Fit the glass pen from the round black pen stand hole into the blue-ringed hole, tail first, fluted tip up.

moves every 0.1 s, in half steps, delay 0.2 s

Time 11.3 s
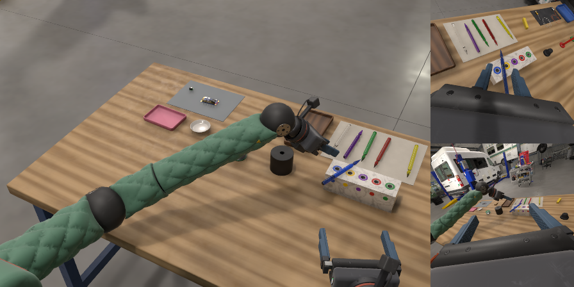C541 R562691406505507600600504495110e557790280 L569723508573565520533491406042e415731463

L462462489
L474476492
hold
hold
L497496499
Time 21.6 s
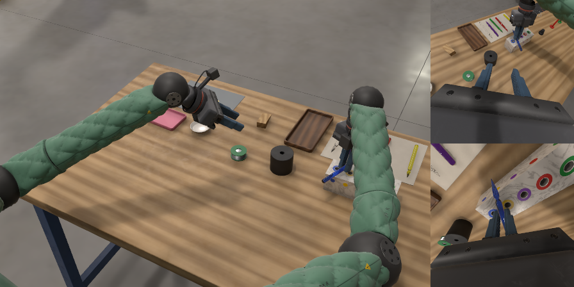C541 R585743508486598489563500422011e566693388 L510703511577562516521500402042e355713464

R501470502515470484500e501498502
R502474504517470485500
R500478504518472487500
R502478504520474486500
R502476504523474487500
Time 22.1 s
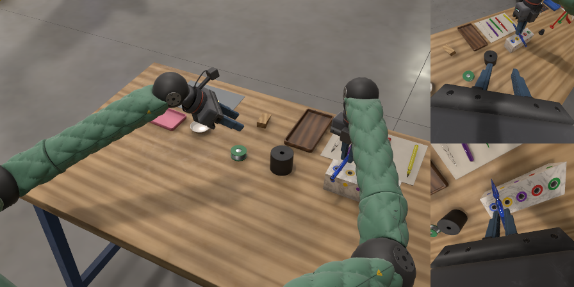C541 R586737509499600499581500441011e572693381 L510703511577562516521500402042e355713464

R500476504524472489500
R498476505524472489500
R498478505524474489500
R498478505524476491500
R498476505527474492500
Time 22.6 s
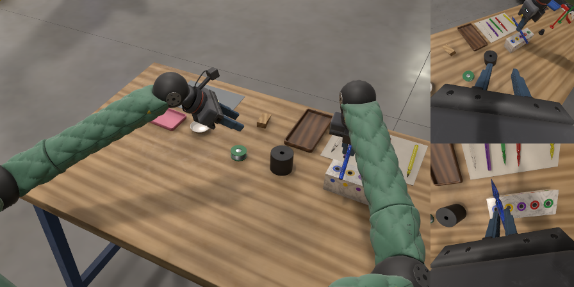C541 R587731510509597523594500465011e578694371 L510703511577562516521500402042e355713464

R495476504528474494500
R495474504529478496500
R495474504531478497500
R495474504531478497500
R494472505532480498500
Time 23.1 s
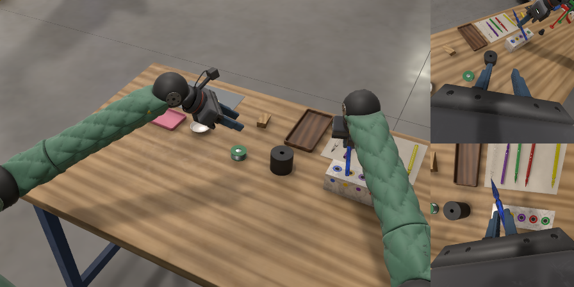C541 R587726512507588547599500485011e583696359 L510703511577562516521500402042e355713464

R494472505535484499500
R494470505535488499500
R495468504538494500500
R495466503538498500500
R491468500538500500500
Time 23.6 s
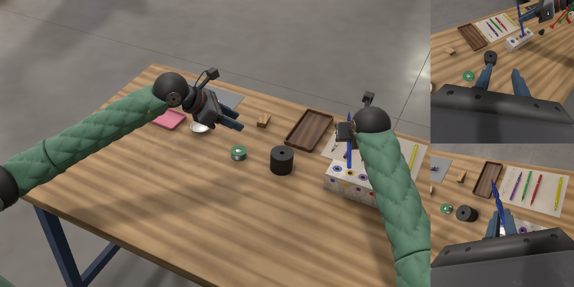C541 R586719514500569572600500500011e585701347 L510703511577562516521500402042e355713464

R489470496538500500500
R486488493538500500500
R485504491538500500500
R482516490539500499500
R484522490538502500500
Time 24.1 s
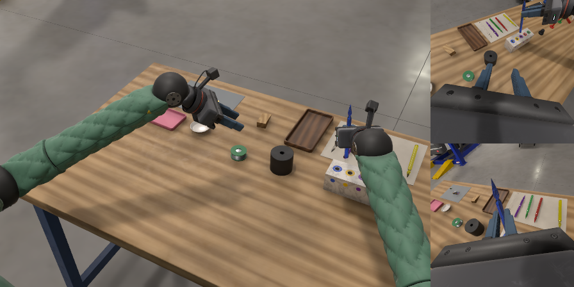C541 R583714513499537593600500501011e583711336 L510703511577562516521500402042e355713464

R485530491525502502500
R489530494
R492520497503500501500
R495504498502500499500
hold
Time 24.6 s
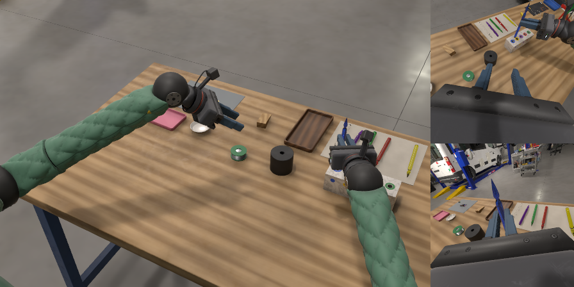C541 R581721512500519598600501500011e577722331 L510703511577562516521500402042e355713464

hold
hold
hold
R496496500
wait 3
R496504500
R495512503
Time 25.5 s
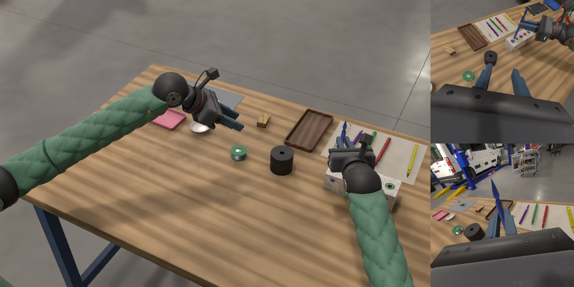C541 R581722512500519598600500500011e576723331 L510703511577562516521500402042e355713464

R494516501
R495516498
R497514497
R497514497
R497518497
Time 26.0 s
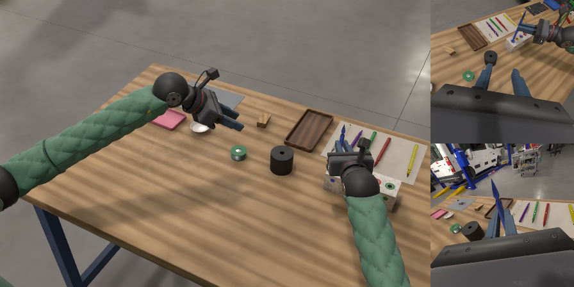C541 R581726512500519598600500500011e575724331 L510703511577562516521500402042e355713464

R497522499
R496528500
R495530498
R495532498
R496528500
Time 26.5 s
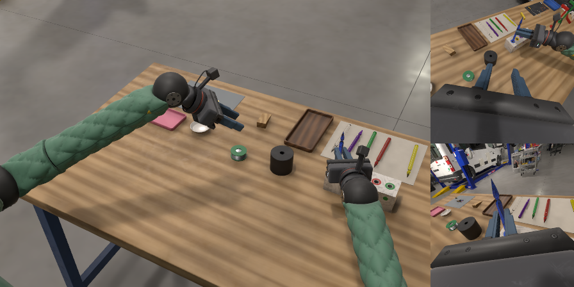C541 R581735512500519598600500500011e574726331 L510703511577562516521500402042e355713464

R496522500
R495514498
R495510498
R495506498
hold
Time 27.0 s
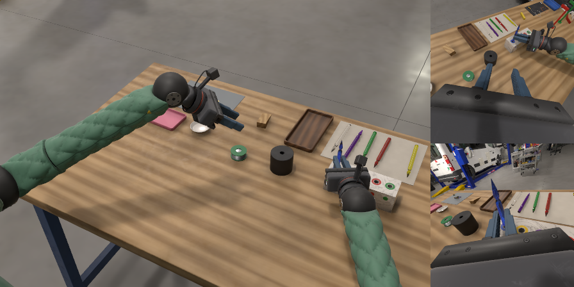C541 R581741512500519598600500500011e573727331 L510703511577562516521500402042e355713464

hold
R495498498498500501531
hold
hold
hold
hold
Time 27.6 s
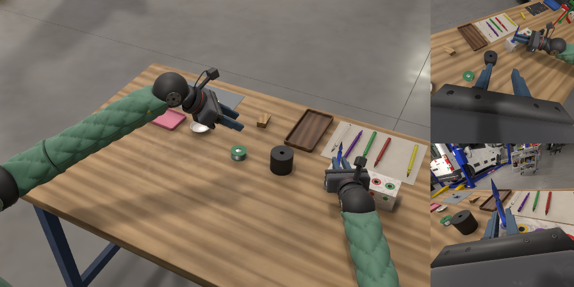C541 R581741512500519598600500500037e573727331 L510703511577562516521500402042e355713464

hold
R497492488
R497488469
R496478444e517488461
R496462425e522486443
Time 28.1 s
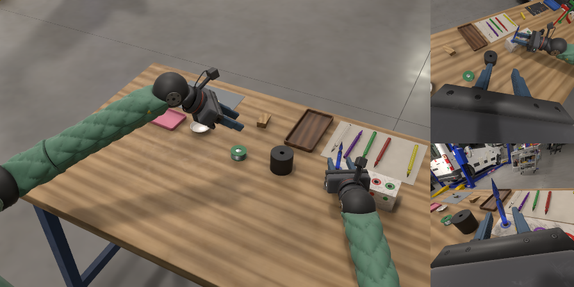C541 R581740509500520598600500500042e573728328 L510703511577562516521500402042e355713464

R497450418e522486437
R496440418e522482437
R494442434e519478451
R495454452e516480468
R497470470e512484483
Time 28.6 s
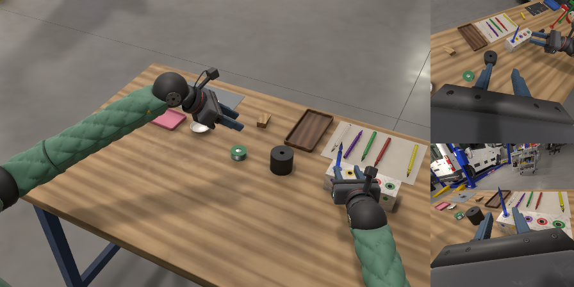C541 R580727488500520598600500500042e578725308 L510703511577562516521500402042e355713464

R498484486e508490498 L498498501
R497494497e504494509
Re503496512
hold
R497496497
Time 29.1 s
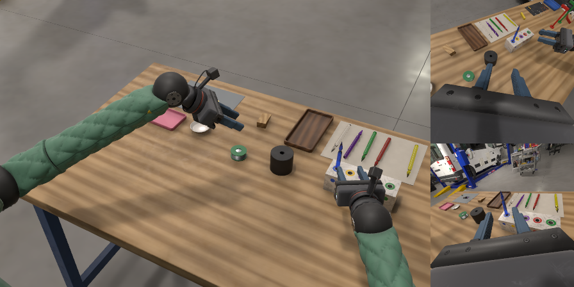C541 R581725485500520598600500500042e579723305 L510703511577562516521500402042e355713464

L497496497
R498496496
hold
hold
hold
hold
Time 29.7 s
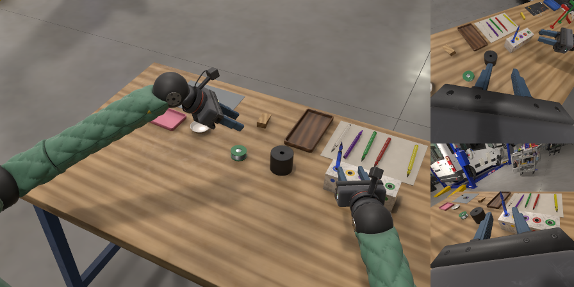C541 R581725485500520598600500500042e579723304 L510703511577562516521500402042e355713464

hold
hold
hold
hold
hold
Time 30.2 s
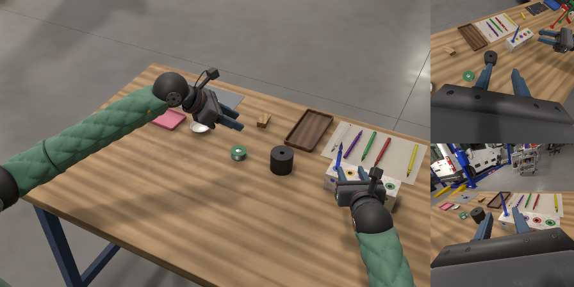C541 R581725485500520598600500500042e579723304 L510703511577562516521500402042e355713464

hold
hold
hold
hold
hold
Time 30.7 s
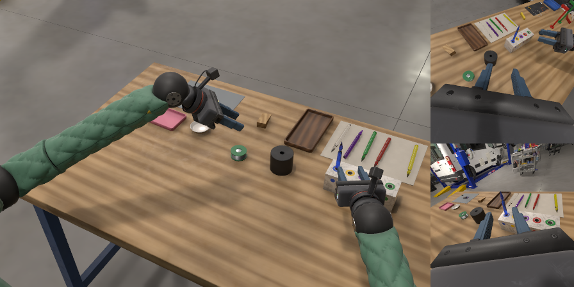C541 R581725485500520598600500500042e579723304 L510703511577562516521500402042e355713464

done
